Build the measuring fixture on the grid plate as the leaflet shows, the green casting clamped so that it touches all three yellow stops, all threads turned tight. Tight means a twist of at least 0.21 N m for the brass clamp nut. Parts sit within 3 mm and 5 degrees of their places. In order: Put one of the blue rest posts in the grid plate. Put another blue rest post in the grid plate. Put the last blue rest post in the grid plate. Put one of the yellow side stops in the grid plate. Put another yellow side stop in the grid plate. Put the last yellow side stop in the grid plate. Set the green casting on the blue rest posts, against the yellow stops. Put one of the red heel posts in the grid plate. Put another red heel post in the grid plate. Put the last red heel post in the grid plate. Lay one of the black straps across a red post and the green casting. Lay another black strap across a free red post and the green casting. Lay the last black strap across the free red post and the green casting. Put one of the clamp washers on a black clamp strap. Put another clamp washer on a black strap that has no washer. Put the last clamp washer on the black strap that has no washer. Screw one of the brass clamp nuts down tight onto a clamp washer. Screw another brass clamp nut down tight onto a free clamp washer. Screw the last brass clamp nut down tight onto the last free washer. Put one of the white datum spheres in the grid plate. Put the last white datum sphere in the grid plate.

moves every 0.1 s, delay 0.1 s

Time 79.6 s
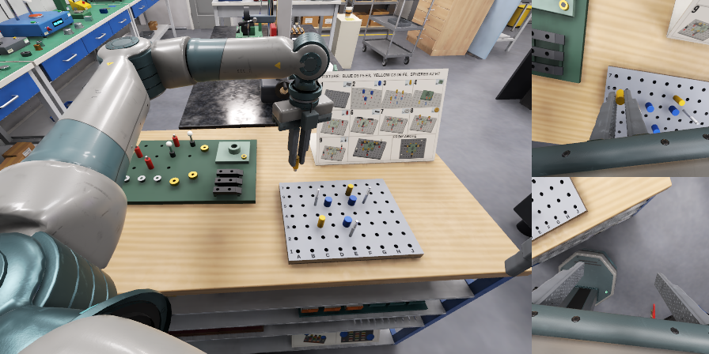C545 R608589281500600500586500449128e660535216 L527610371499600500594501534014e445547370 E531545

L551538488501506499500
L536541491500505499500
L522536495500505499500
L510527497
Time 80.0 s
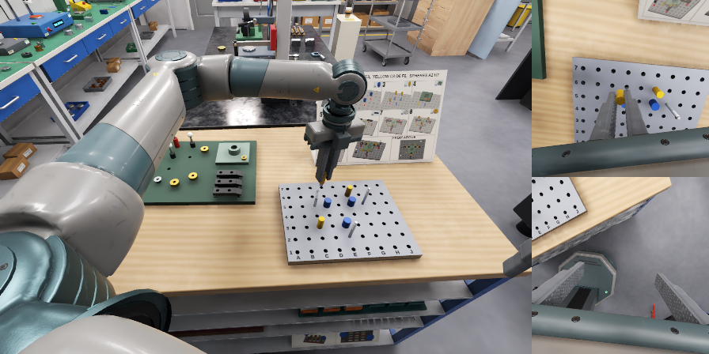C545 R608590281500600500586500449128e660536216 L542622368499600500596501528014e458554370 E531545

L503515499
hold
hold
hold
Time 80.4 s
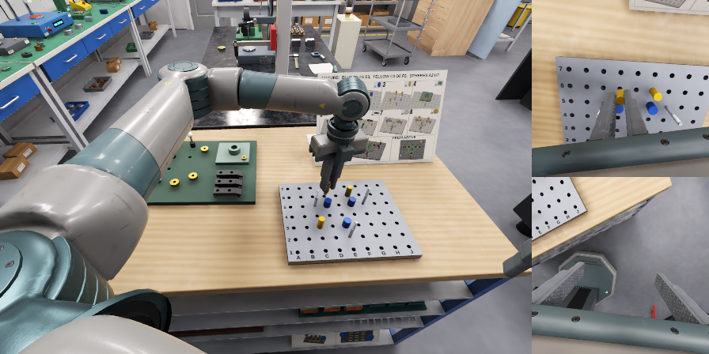C545 R608590281500600500586500449128e660536216 L544627367500600500596500526014e459556370 E531545

hold
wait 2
L497499500
hold
hold
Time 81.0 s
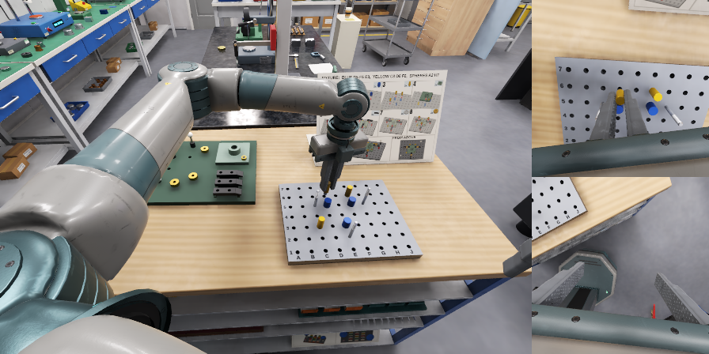C545 R608590281500600500586500449128e660536216 L544627367500600500596500526014e459556370 E531545

hold
hold
L498501500
L498503500
L498505500
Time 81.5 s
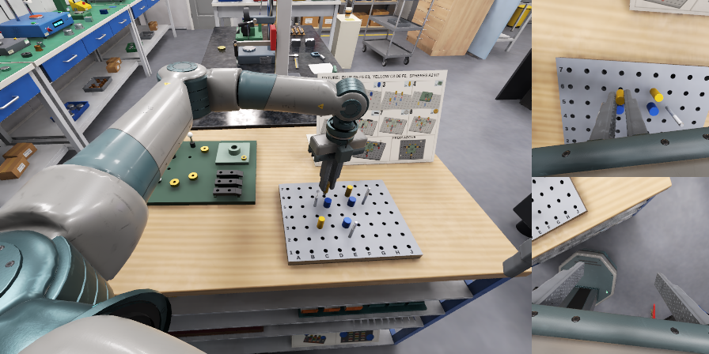C545 R608590281500600500586500449128e660536216 L544628368500600500596500526014e459557370 E531545

L499506500
L499507499
L499507499
L499507499
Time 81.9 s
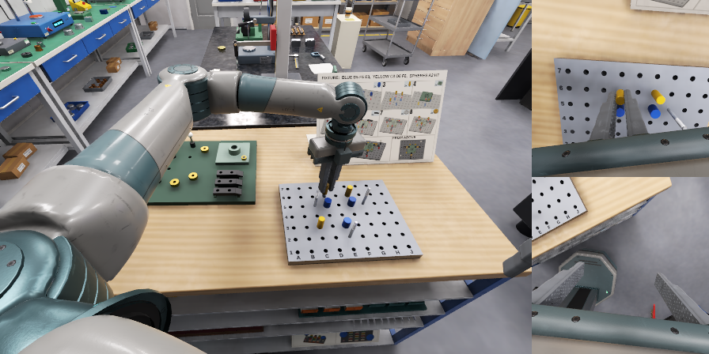C545 R608590281500600500586500449128e660536216 L544630368500600500596500526014e459558370 E531545

L499507499
L499507500
L499506500
hold
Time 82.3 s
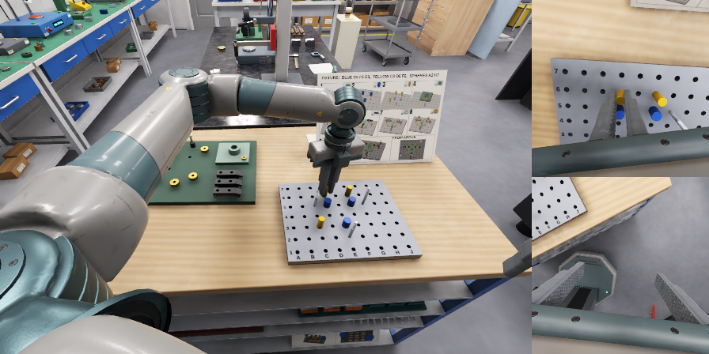C545 R608590281500600500586500449128e660536216 L544633368500600500596500526014e459559370 E531545

hold
hold
L498500499500500500540
L498500499500500500540
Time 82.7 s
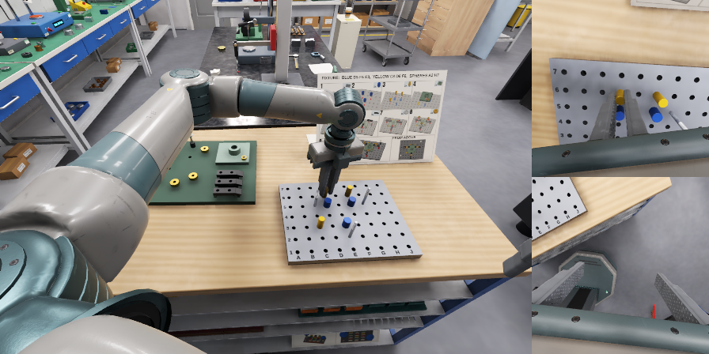C545 R608590281500600500586500449128e660536216 L544633368500600500596500526035e459560370 E531545

L499500499500500500521
hold
L499498499
L499488500
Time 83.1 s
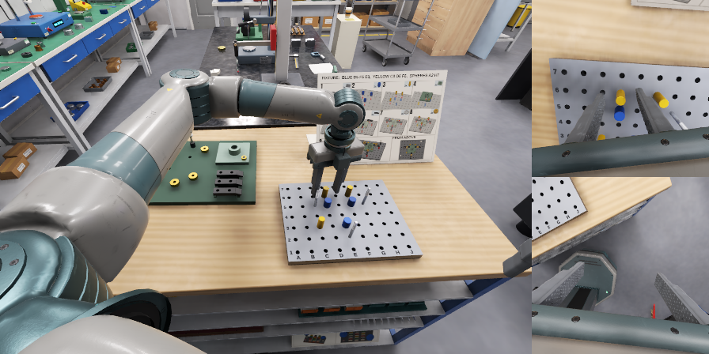C545 R608590281500600500586500449128e660536216 L544633367500600500596500526056e459560370 E531545

L496478501
L485469510501498500500
L471466519500496500500
L456471529500494500500
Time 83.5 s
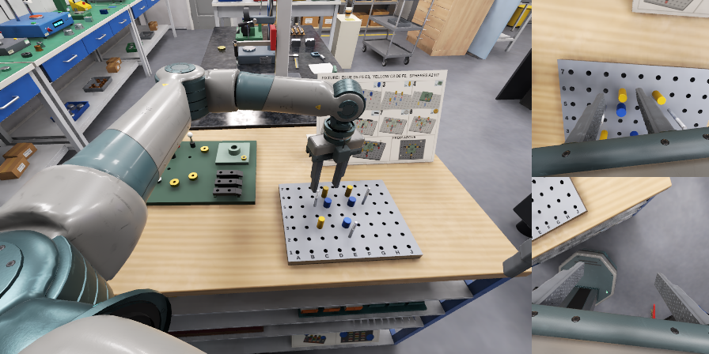C545 R608590281500600500586500449128e660536216 L540626370500600500596500528056e455556370 E531545

L448478534500493500500
L443486537500493500500
L442491538500493500500
L442495539500493500500
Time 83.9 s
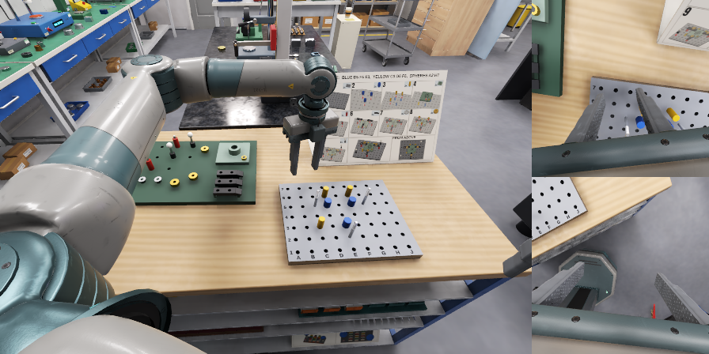C545 R608590281500600500586500449128e660536216 L524620381500600500594500535056e439553370 E531545

L442496539500492500500e455496493
L442498539500492500500
L441499539500492500500
L441500539500493500500
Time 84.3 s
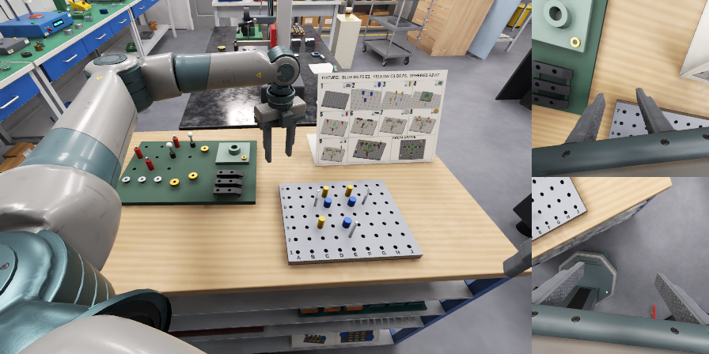C545 R608590281500600500586500449128e660536216 L506619394501600500590500543056e424552367 E531545

L441501539501493501500
L442502539501493501500
L443503538501492501500
L445506536500492500500
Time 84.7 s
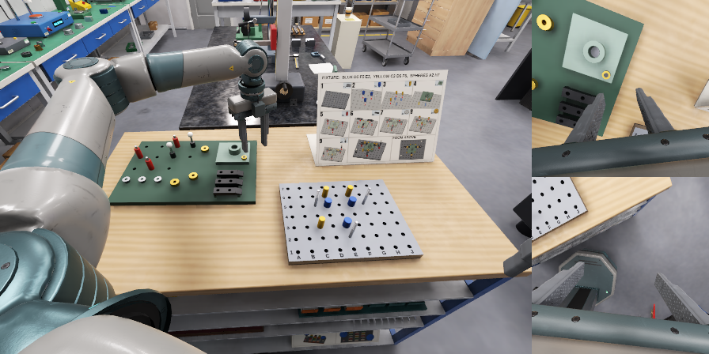C545 R608590281500600500586500449128e660536216 L487620407500600500587500550056e414553363 E531545

L450509533500492500500
L460512526500494500500
L473513517501495501500
L484509509
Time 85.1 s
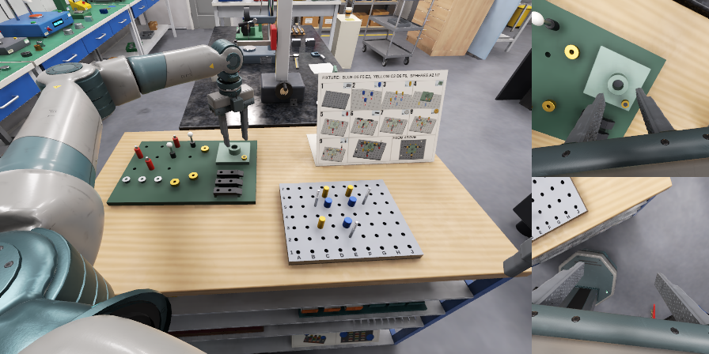C545 R608590281500600500586500449128e660536216 L474624416501600499583500556056e408554361 E531545

L493505504
hold
hold
hold
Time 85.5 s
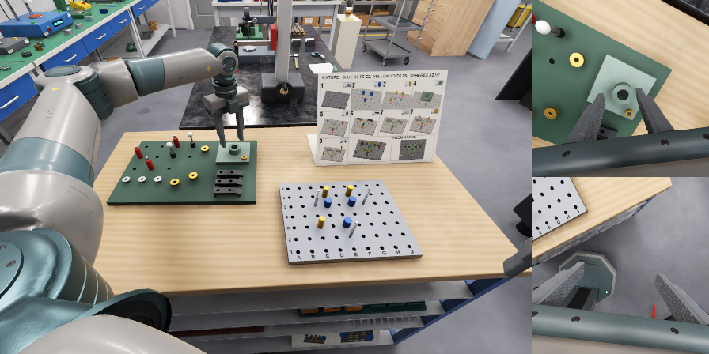C545 R608590281500600500586500449128e660536216 L472625417500600500582500558056e408555361 E531545

hold
hold
L501499498e504497502
hold
L501498498
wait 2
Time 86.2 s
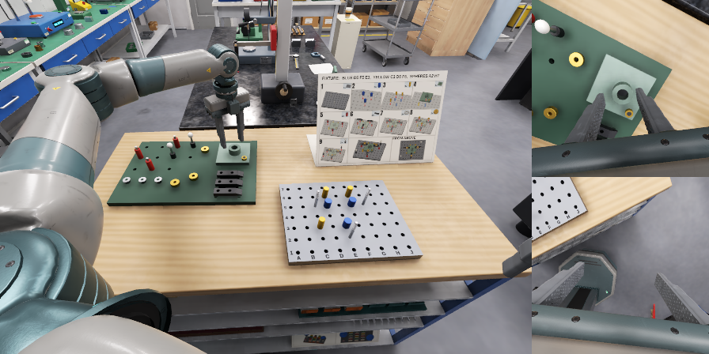C545 R608590281500600500586500449128e660536216 L472626417500600500582500558056e408555361 E531545

hold
L502504498
L504510498
L504518498
L503522499
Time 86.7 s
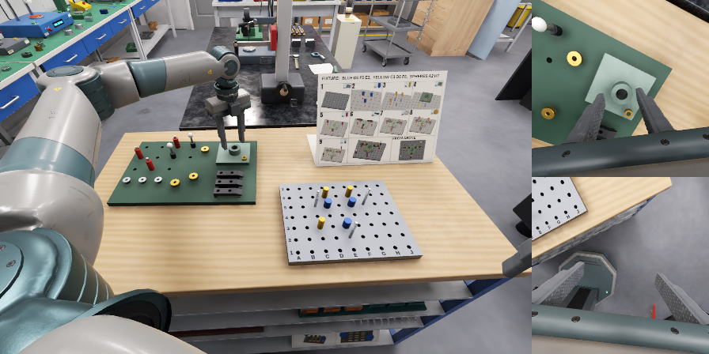C545 R608590281500600500586500449128e660536216 L473629417500600500582500558056e409556361 E531545

L501520499
L500513499
L500507499
L500502499
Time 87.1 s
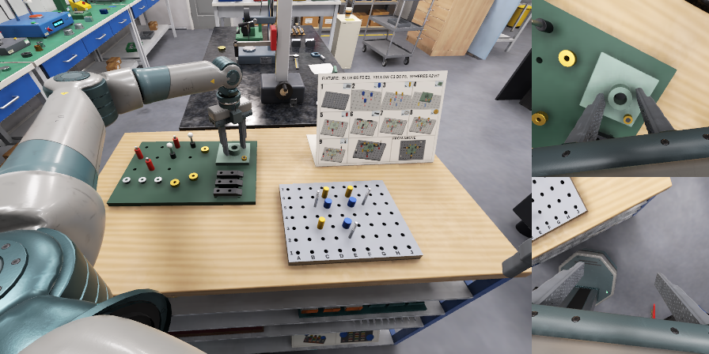C545 R608590281500600500586500449128e660536216 L473634417500600500582500558056e409558361 E531545

hold
hold
L500499499500500500460
L499499499500500500460
L499499499500500500460
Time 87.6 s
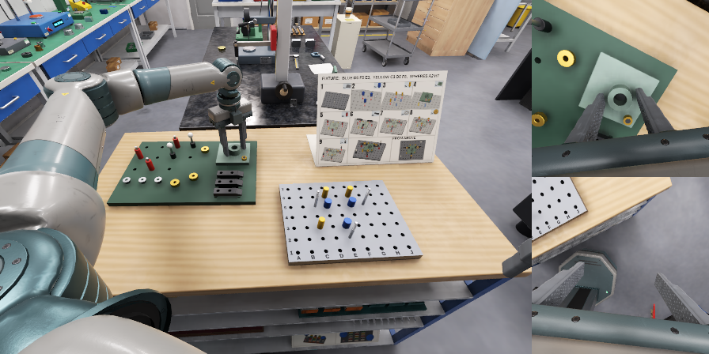C545 R608590281500600500586500449128e660536216 L473634417500600500582500558041e409558361 E531545

L500499499500500500490
L500497499500500500490
L500488499500500500490
L502476497
L509459492
L517447485
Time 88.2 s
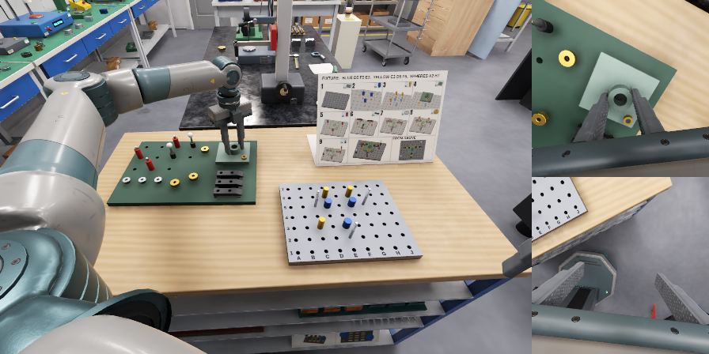C545 R608590281500600500586500449128e660536215 L474631416500600500582500558041e409556361 E531545

L528445475500499500500
L538452468
L546463462500499500500e521485508
L550472458e525486509
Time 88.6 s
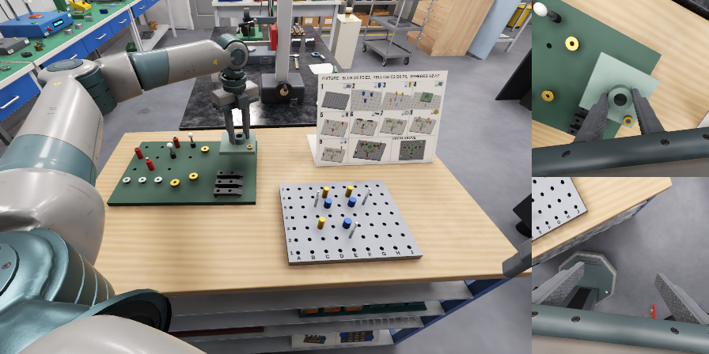C545 R608590281500600500586500449128e660536216 L482616409500600500581500558041e412551363 E531545

L552479456
L553484455
L553489454500499500500
L554492454
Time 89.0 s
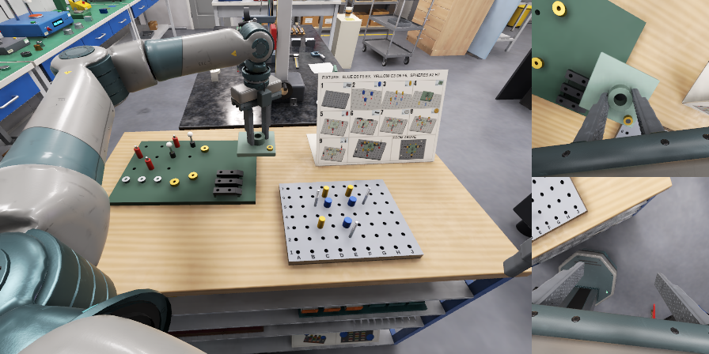C545 R608589281500600500586500449128e660536216 L499609396500600500581500559041e421547366 E531545

L555495454
L555496454
L555497454e547496508
L554498454500499499500
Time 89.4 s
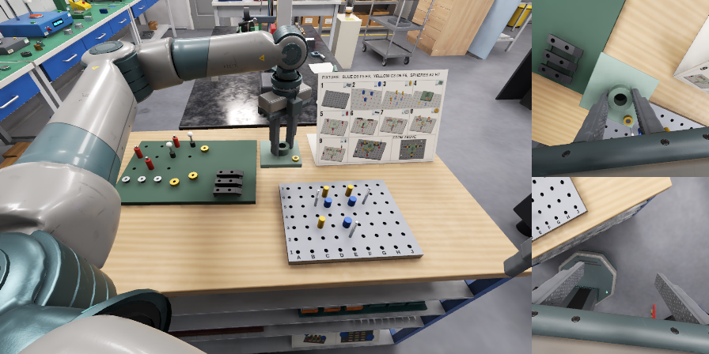C545 R608589281500600500586500449128e660536216 L517608382500600500580500559041e435546369 E531545

L554498454
L553499454
L553501454
L553503455500499500500
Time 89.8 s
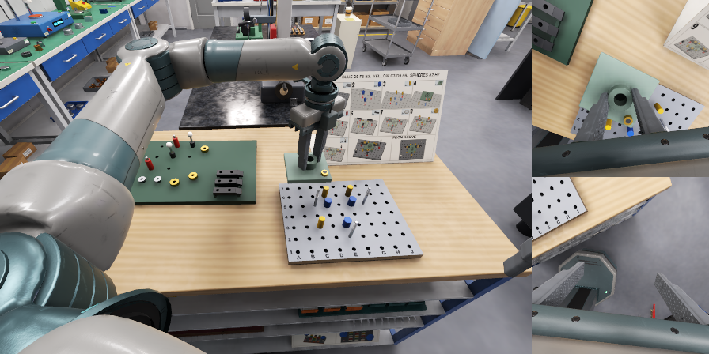C545 R608590281500600500586500449128e660536216 L534608368500600501580500560041e451546370 E531545

L551505457
L546507460
L536510469
L524511478
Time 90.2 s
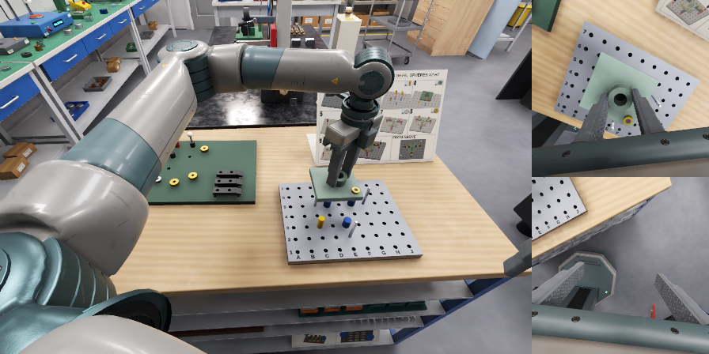C545 R608590281500600500586500449128e660536216 L550611355500600501579500561041e468547369 E531545

L513508487
hold
hold
hold
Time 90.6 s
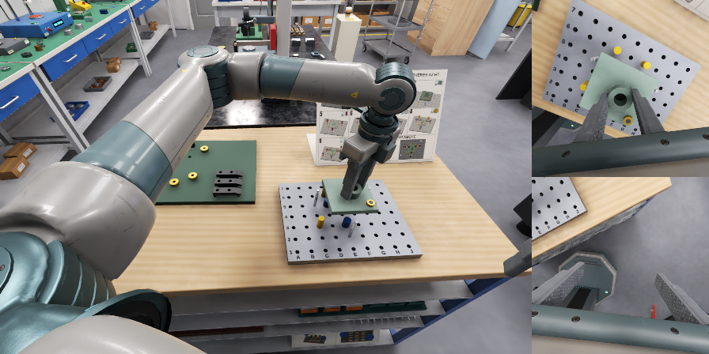C545 R608590281500600500586500449128e660536216 L555614351500600500579500561041e472549368 E531545

hold
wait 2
L497497501
hold
hold
